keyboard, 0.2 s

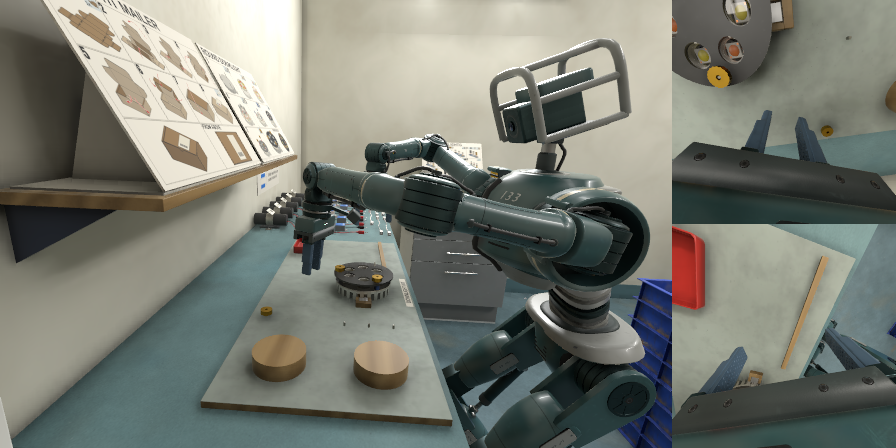R 126 260 1081, 0 100 0, 90 0 45, 110. L -47 298 759, -8 100 -3, -41 -6 -91, 34. Base. Camera 392, 1 25 97, 100 -3 0

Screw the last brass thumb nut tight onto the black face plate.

L> a17 f2 s16 i1 q8 j1
